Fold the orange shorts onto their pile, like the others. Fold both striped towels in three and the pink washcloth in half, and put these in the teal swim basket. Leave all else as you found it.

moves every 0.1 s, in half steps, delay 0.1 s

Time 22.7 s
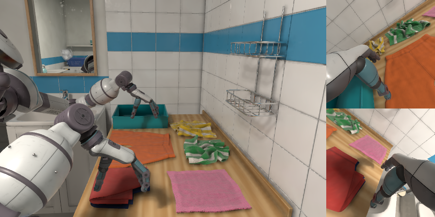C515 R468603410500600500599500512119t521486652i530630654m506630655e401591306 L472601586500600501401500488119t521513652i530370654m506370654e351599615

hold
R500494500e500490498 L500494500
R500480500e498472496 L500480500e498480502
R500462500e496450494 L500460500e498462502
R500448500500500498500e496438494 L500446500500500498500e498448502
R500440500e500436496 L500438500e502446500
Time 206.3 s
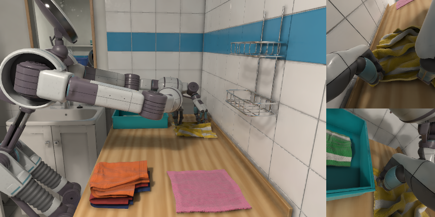C515 R525627632501600502544498590000t520549653i529559653m505562655e489560496 L565629637500600500443500582000t518453651i529444652m506443653e446559644

R502508500 L502508504
R502504500 L502504502
R502498498 L502498502
R502492498t506526490 L502492502
R502486498 L500486502
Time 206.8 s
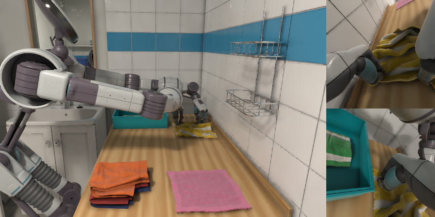C515 R525627632501600501544498590000t518549653i527559653m505563655e490560496 L566629637500600500443500582000t518453651i530445652m506443653e446559645

R500480498500500502500 L500480498
R500478498 L500478498
R500478498 L500478496
R502480498498500500500 L500482498
R502482498 L500484500
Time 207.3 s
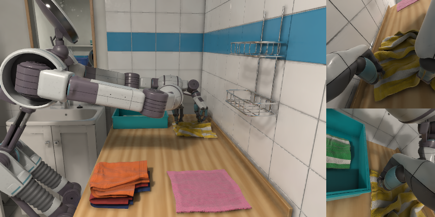C515 R525623631500600501544499590000t518548653i527559653m505563655e490557495 L566624637500600500443500582000t518453651i530445652m506443653e445557646

R502488500 L500490500
Li499507495m501501497
hold
L500500500t506481493i500508495
R500500500t506522492i502489496m501493496 Lt505487495i501506496m499500499
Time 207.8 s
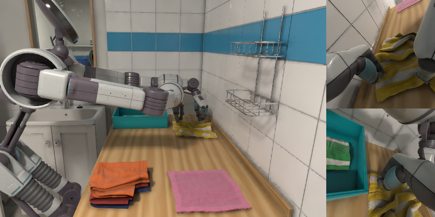C515 R525620631500600500544500590000t518548653i527559653m505563655e491556495 L566622637500600500443500582000t518451651i528442653m507440653e445556647

Rt504502497i502505500m501509499 L500500502t503505500i502490501m499491501
Rt503480500i502530503m501526500 L498502502500502500500t502526503i501469503m499470503
R500502500500498500500t504476501i501535501m501529499 L498502504500504500500t501534504i501468503m498466503
Rt502473501i501527501 L498502504t500526502i500480501m500476501
R500502502t500486500i501513498m500511499 L498500504500504500500t500511500i499488499
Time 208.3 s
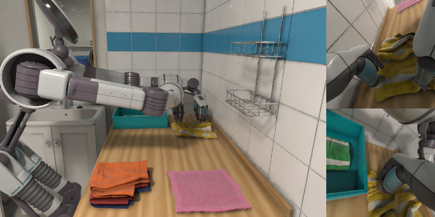C515 R525620631500600500543500590030t521534653i529583656m506585655e491556495 L566622638500600500444500583036t520470653i531415656m505413656e445556647

R500502502500498500500i501505499 L496500504
Rm500502500 L496500504500504500500t501500500
L496502506500504500500
R500502502500498500500 L498502506500504500500
L498502504500504500500t501499500i499501500m500500499
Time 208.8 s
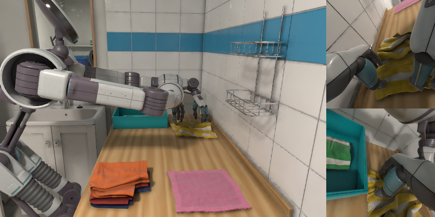C515 R525620631500600500542500591056t521520653i530596654m506596654e491556495 L565622639500600500446501584058t520481653i530403655m505403655e445556646

L496500504500504500500
R500500500500498500500 L496500506502506500500i500501500
R500502502 L496500506
L498500504500504502500
R500502502500498500500 L496502504500504502500
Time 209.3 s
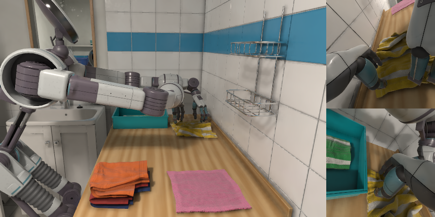C515 R525620632500600500541499591056t521520653i530596654m506596654e490556496 L564622640501600500450500586056t521480653i530404655m505403654e446556646

L498500504500504500500
hold
L498500504500502500500
R498502500498498500500 L498500504500504500500
R500502500
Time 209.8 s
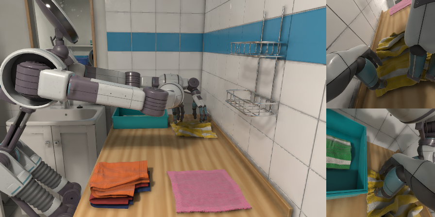C515 R525621632500600501540499592056t521520653i530596654m506596654e490556496 L563622641500600500452500588056t521480653i530404655m505403654e447556645

L500500500
hold
hold
R500502500 L500502500
R500510498502500500500 L500510500
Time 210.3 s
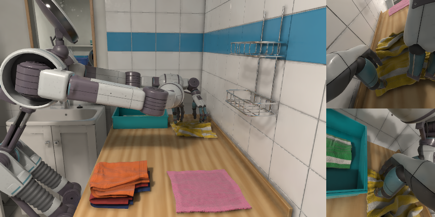C515 R525621632500600500539500592056t521520653i530596654m506596654e490556497 L563622641500600500453500588056t521480653i530404655m505403654e447555644

R500520494 L500520502
R500526492 L500528502
R502526492 L500528500
R502526494502500500500 L500528498
R500524494 L500526500
